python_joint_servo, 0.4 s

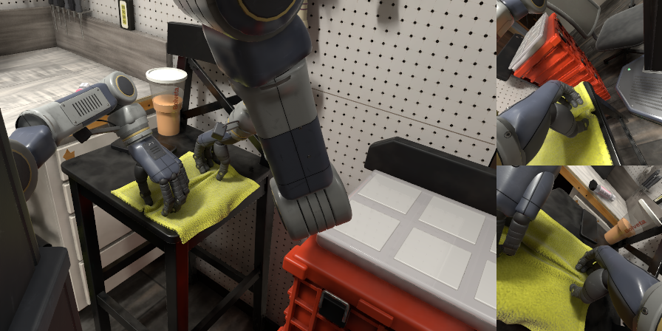R joints 65 26 -69 80 52 -64 -51, 485 -222 756, 1 0 -100, 69 72 1, 33, tips 15 24 123, 21 71 125, 4 72 124, -12 73 122, -28 75 109. L joints -52 32 34 60 19 -97 -104, 359 -106 756, 0 0 -100, 63 78 0, 33, tips 15 -24 124, 21 -71 125, 4 -72 125, -12 -74 122, -28 -76 109. Torso joints 599. Camera -291 -172 1249, 84 -15 -52, -13 -99 7
right.servo_j([1.138, 0.450, -1.204, 1.393, 0.909, -1.116, -0.896])
right.gripper.move(0.033)
right.move_thumb(0.015, 0.024, 0.123)
right.move_index(0.021, 0.071, 0.125)
right.move_middle(0.004, 0.072, 0.124)
right.move_ring(-0.012, 0.073, 0.122)
right.move_little(-0.028, 0.075, 0.109)
left.servo_j([-0.904, 0.565, 0.586, 1.039, 0.324, -1.694, -1.817])
left.gripper.move(0.033)
left.move_thumb(0.015, -0.024, 0.124)
left.move_index(0.021, -0.071, 0.125)
left.move_middle(0.004, -0.072, 0.125)
left.move_ring(-0.012, -0.074, 0.122)
left.move_little(-0.028, -0.076, 0.109)
torso.move(0.599)

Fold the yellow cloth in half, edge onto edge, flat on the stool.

right.servo_j([1.132, 0.452, -1.204, 1.384, 0.908, -1.114, -0.894])
right.gripper.move(0.043)
right.move_thumb(0.015, 0.018, 0.125)
right.move_index(0.021, 0.074, 0.126)
right.move_middle(0.004, 0.073, 0.126)
right.move_ring(-0.012, 0.072, 0.122)
right.move_little(-0.027, 0.074, 0.109)
left.servo_j([-0.901, 0.565, 0.586, 1.030, 0.323, -1.688, -1.821])
left.gripper.move(0.043)
left.move_thumb(0.015, -0.019, 0.125)
left.move_index(0.021, -0.074, 0.126)
left.move_middle(0.004, -0.073, 0.126)
left.move_ring(-0.013, -0.073, 0.122)
left.move_little(-0.027, -0.074, 0.109)
